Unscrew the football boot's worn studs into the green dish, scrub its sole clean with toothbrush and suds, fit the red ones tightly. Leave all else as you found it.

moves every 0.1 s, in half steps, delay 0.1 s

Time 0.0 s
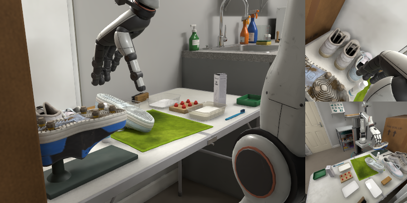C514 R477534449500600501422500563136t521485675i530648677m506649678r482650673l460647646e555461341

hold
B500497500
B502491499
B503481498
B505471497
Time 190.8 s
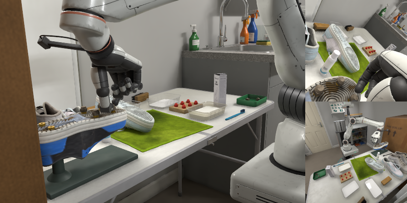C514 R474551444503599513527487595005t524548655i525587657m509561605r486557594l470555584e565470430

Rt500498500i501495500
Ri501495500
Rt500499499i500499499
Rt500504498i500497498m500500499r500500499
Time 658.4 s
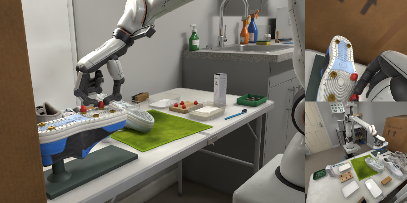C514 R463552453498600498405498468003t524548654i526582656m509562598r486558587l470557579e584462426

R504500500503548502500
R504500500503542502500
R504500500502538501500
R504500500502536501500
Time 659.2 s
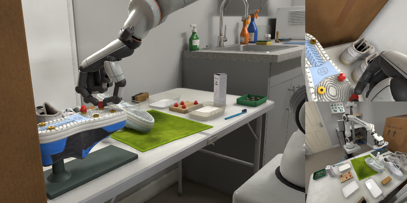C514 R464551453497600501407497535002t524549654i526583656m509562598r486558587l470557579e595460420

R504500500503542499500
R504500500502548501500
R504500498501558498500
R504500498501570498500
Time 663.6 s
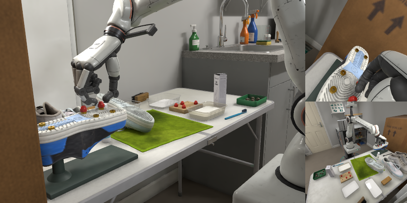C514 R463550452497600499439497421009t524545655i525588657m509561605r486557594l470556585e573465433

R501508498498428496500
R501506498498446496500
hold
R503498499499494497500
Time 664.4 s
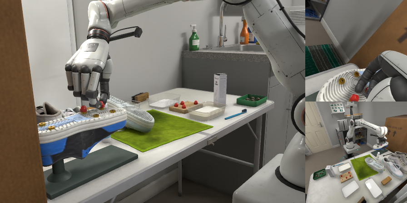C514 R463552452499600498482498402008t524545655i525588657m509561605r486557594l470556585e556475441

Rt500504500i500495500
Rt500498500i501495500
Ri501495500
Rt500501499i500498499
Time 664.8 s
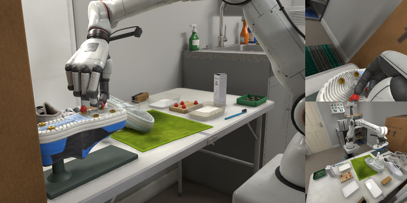C514 R463552452500600497482497402003t524547655i526582657m509561605r486557594l470556585e556475441

Rt500505498i500497497m500500497r500500497l501500498
Rm500500496r500500496l501500496
R503498502500516500500t501505498i501496498m500500495r500500496
R503498502500544500500t501504499m500500495r500500496l501501496
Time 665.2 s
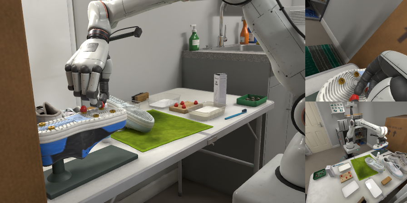C514 R463552451500600498480498402002t524548654i526581656m509562602r486557591l470556582e556475441

R503498502502568501500m500500495r500500496l501501496
R505498503501582503500m500500496r500500496l500501497
R505498503501588503500m500501497r499501497l500501498
R506500501501586503500r499502498
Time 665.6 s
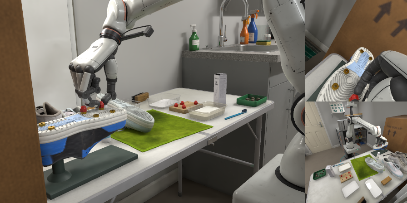C514 R463552452499600498428498430002t524548655i526582657m509562595r486557585l470557577e573465433

R506500501502580504500m500501500
R506500501502570504500m500500501r500501500l500499501
R507500500502564504500m500500502r500500501
R507500500503556502500
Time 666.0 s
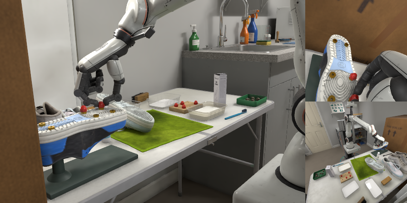C514 R463552453498600499404497473002t524549654i526582657m509563596r486558585l469557577e584462426

R506500499502548501500
R506500499502544501500
R506500499502542501500
R506500499502538501500
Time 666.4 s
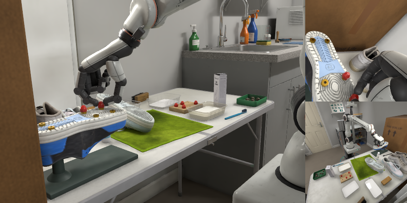C514 R464552453497600500400497509002t524549654i526582657m509563597r486558586l469557578e592460422

R503500499503536499500
R503500499503536499500
R504500498502538501500
R506500499502540501500
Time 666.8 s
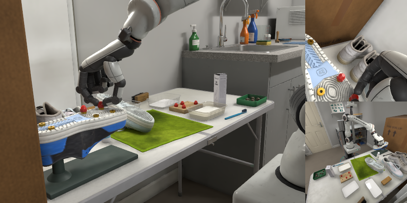C514 R464551453496600501408496539002t524549654i526582657m509563597r486558586l469557578e595460420

R506500499501546498500
R504500498501552498500
R504502498503560499500r500500501
R504500498503574499500
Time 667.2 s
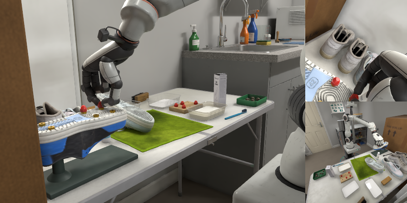C514 R464551453497600502426497567002t524550654i526582657m509563597r486558586l469557578e594460420

R504500498503586499500
R504500498501590498500i501494498
R502500497501588498500
R502500497502584497500t500504498i501494497m500500499r500501499
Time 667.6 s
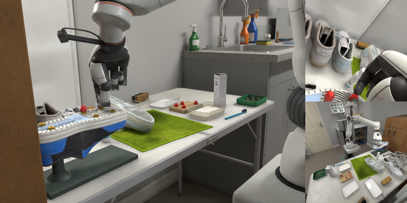C514 R465551452498600504488496599002t525549655i526581657m509563597r486558586l469557578e576463419

R502502497502570497500t500506498i501493497m500500498r500501498l501501499
R501502498499540497500i501492496r499501497l501501498
Rt500507497m500500497
Rt501508497i502491496r500501497l500501498
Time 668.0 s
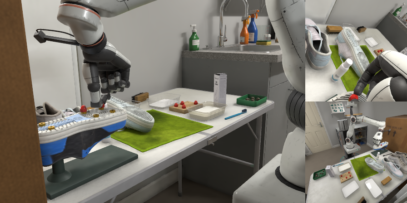C514 R465551452500600504521496598001t524549655i526581657m509563594r486559584l469558576e564467418

Ri502491495m500501497l500501498
Rt500505498i501494497m500500499r500501499l500500499
R502500501t500501499i500498499m500500501r500500501l500499501
R502498501500490500500t500499500i500501500r500499502
R502492501500460500500t500498500i500502500
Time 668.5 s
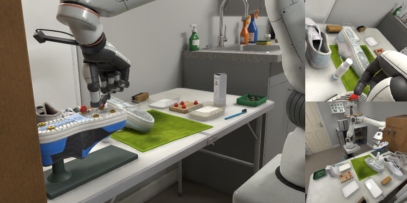C514 R465551452501600504520496598002t524549655i526582657m509563593r486560583l469558575e565467418

R501488503500432500500t500497500i500503500
R502490504500418500500t500495500i499506500m500499503r500500502l501500502
R502494504499412502500t500497500m500499507r500499506
R502496501499412502500t500499500m500500508r500499507l500500502
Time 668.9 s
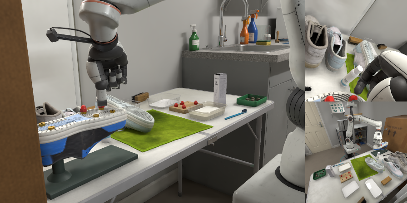C514 R465550452500600504477496597007t524546655i525585657m509563594r486559584l469557576e577463419

R502496501498416503500m500500507r500499506l500499502
R502496501498428503500i500500499m500500503l500500502
R502496504500438504500m499500503r500500502l500500502
R501496503500448504500r500500502l501500502
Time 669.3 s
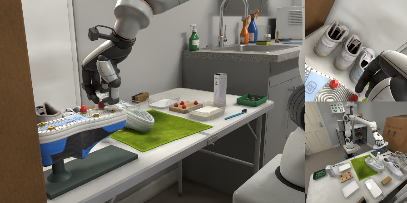C514 R464550452499600503421497561009t524545655i525589657m509562603r486557592l469557580e594460420

R501496503498454503500l500500502
R501496503499458502500m500500501l500500502
R501496503499462502500i500499500l500500502
R499496502498464503500
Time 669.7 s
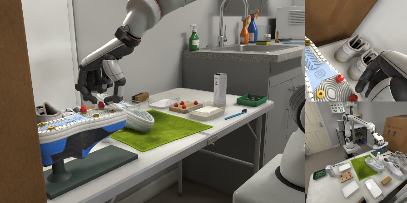C514 R464550452498600503406497535009t524545655i525589656m509562605r486557594l469557582e595460420

R499498502496464502500l501499501
R501498503497462501500l501499501
R502498501498460499500
R500498500498454499500l500499501
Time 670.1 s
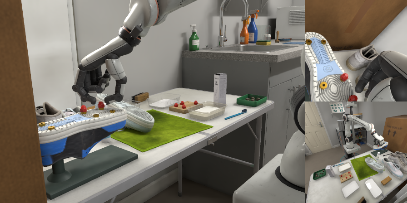C514 R464550453497600502400497508009t524545655i525589657m509562605r486557594l470556584e593460421

R500498500497450501500
R498498499497444501500
R498498499497438501500
R498498499497430501500
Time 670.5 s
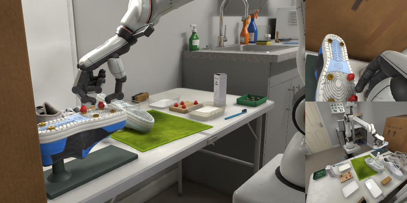C514 R463550452497600501407498465009t524545655i525588657m509562605r486557594l469555584e584462427

R500498500497424501500
R500502500497418498500
R501506498498414496500
R501508498498418496500
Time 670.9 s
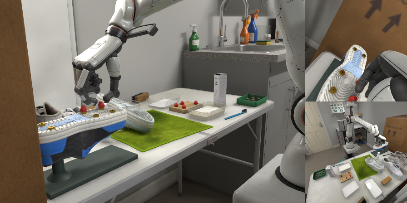C514 R463550452497600499442498418009t524545655i525588657m509562605r486557594l469555584e567468436

R501506498498428496500
R501504498498454496500
R501502498498482496500
hold
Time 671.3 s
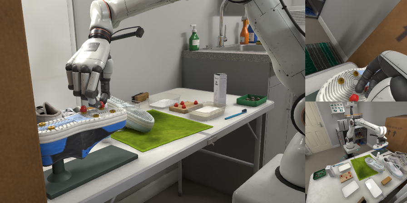C514 R463552452499600498482498402009t524545655i525588657m509562605r486557594l469555584e556475441

hold
Rt500501500i500498500
Rt500505500i500495500
hold
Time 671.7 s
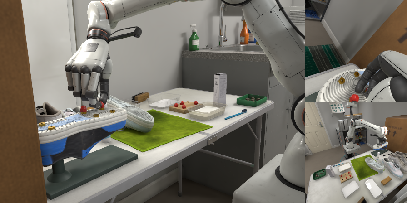C514 R463552452500600497482497402008t524546655i525588657m509561605r486557594l469555584e555475441

Rt500504500i501495500
Rt500498500i501495500
Ri500495500
Rt500500499i500499499
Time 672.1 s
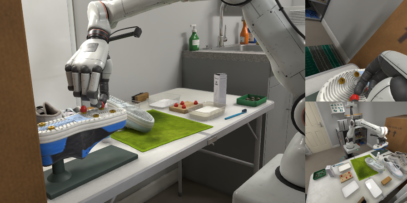C514 R463552452500600497482497402003t524548655i526582657m509562605r486557594l469555584e555475441

Rt500504499i500497498m500500499r500500498l501501499
R503498502500502500500m500500496r500500496l501501497
R503498502500524500500t501504499i501496499m500500495r500500496l501501496
R502498504501552503500i501496498m500500495r500500496l500500496
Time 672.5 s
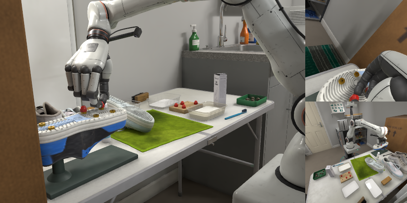C514 R463552452500600497475497403002t524548654i526581657m509562601r486557591l470556581e557474441

R504498505501572503500m500500496r499501496l500501497
R504498505502586501500
R505498503501588503500
R505498503502584504500
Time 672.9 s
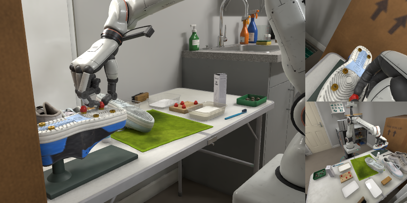C514 R463552452500600498430498428002t525549654i526581657m509562598r486558587l469557579e569467435

R506498501502576504500
R506498501502570504500
R506498501503560502500
R506498501503554502500
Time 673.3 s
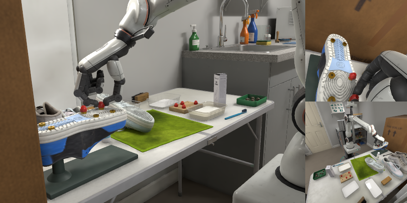C514 R463552453498600499403498476002t525549654i526582657m509562597r486558587l469557579e585462426

R504498500503548502500
R504500500502542501500
R504500500502540501500
R504500500502538501500
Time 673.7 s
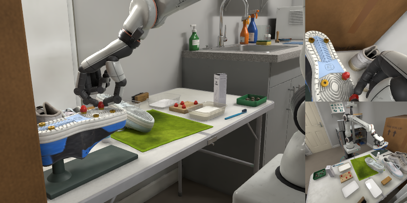C514 R464552453497600500401497511001t525549654i526582657m509562597r486558587l469557579e592460422

R504500500502536501500
R504500500503538499500
R504500500503538499500
R503500499503540499500
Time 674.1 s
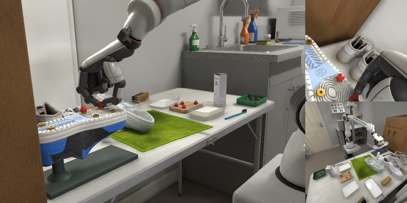C514 R464552453497600501409497542001t525549654i526582657m509562597r486558587l469557579e595460420

R503500499503548499500
R504500500503554499500
R506500499503566499500
R504498498503578499500
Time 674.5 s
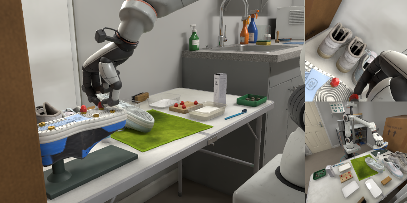C514 R464552453497600502428496570001t525549654i526582657m509562597r486558587l469557579e593460420

R503498499503588499500
R503500499501590498500t499502499
R502500497501588498500t499504498i500496498
R502500497501582498500t500505498i501495498m500501499r500501499l501500499
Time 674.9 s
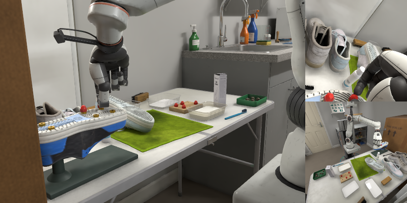C514 R465551452498600504494496600001t524549654i526581656m509562597r486558587l469557579e573464419

R501502498499560497500t501506498i501494498m500501498r500501498
R501502498499530497500i501494497m500501498r500501497l500500498
Rt501507498i501493497m500500497r500501497l500500498
Rt501508497i501492496r500501497l500501498
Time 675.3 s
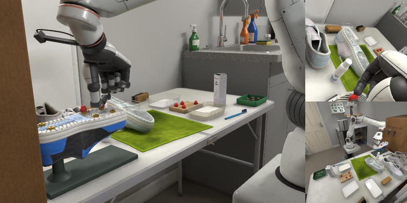C514 R465551452500600504522496597002t524549654i526581657m509563595r486559585l469557577e564467418

Rm500500497l501501498
R502500501t500504498i501496498m500501500l500500499
Rt500499500i500499500m500500502r500499501l500499501
R502496501500482500500i500501500m500500502
R501490503500450500500t500498500i500502500r500500501
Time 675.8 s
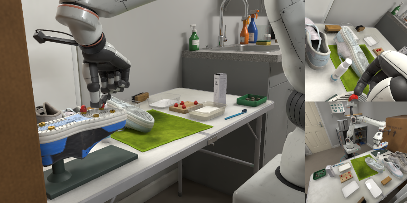C514 R465551452500600504522496597002t524549655i526581657m509563593r486559583l469558575e564468418

R502488504500426500500t500497500i500503500
R502492504500414500500t500495500i499506500m500500503r500500503l501500502
R501496503499410502500t500498500m500498505l501498503
R502496501499412502500m500499507l501498504
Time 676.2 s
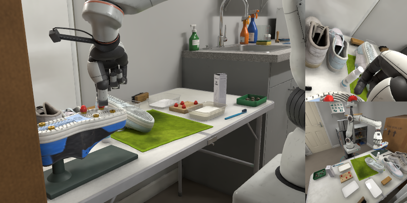C514 R465550453500600504473496596007t524545655i525585657m509563595r486559584l469557577e579463419

R502496501498418503500m500500507r500500503l501498504
R502496501498428503500m500500503l500500502
R501494503498440503500m500500503r500500503l500500503
R501494503498450503500r500500503
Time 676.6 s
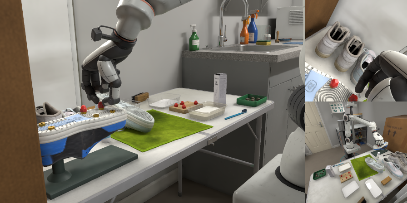C514 R464551453499600503422497563009t524545655i525588657m509561603r486558589l470555581e593460420

R501496503499456502500l501500503
R501498503499460502500r500499502
R499498502498464503500r500499502
R499498502498464503500
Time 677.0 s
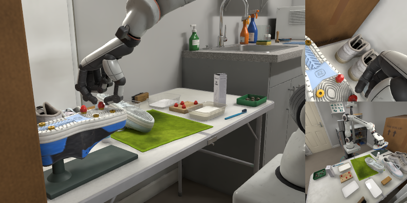C514 R464550453498600502406497533009t524545655i525588657m509561605r486558592l470555584e595460420

R502496501499464502500
R502496501497462501500
R500498500497458501500
R499498502497456501500
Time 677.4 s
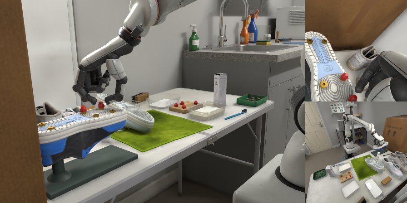C514 R464550453497600502400497506009t524545655i525588657m509561605r486557593l470555585e593460421

R500498500497452501500
R500498500499444502500
R498498499497438501500
R498498499498432499500
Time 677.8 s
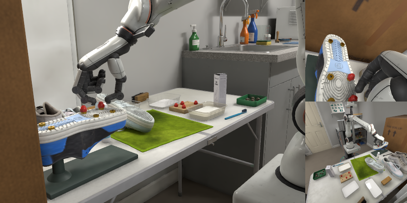C514 R464550453496600501407497464009t524545655i525588657m509561605r486557593l470555585e584462427

R500500500498424499500
R500504500497418498500
R500506500497420498500
R501508498498426496500
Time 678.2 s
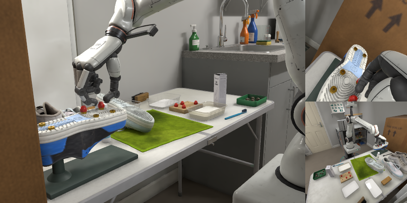C514 R463551452497600499442498419009t524545655i525588657m509561605r486557593l470555585e567468436

R501506498498442496500
R501502498498472496500
hold
R503498499
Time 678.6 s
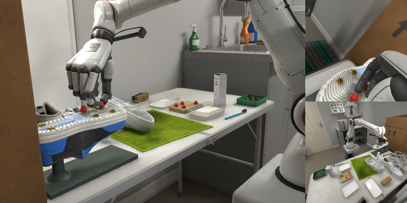C514 R463552452498600498472497404009t524545655i525588657m509561605r486557593l470555585e559473440

R502500501
R502500501500500500500
Rt500502500i500497499
Rt500505500i501494500
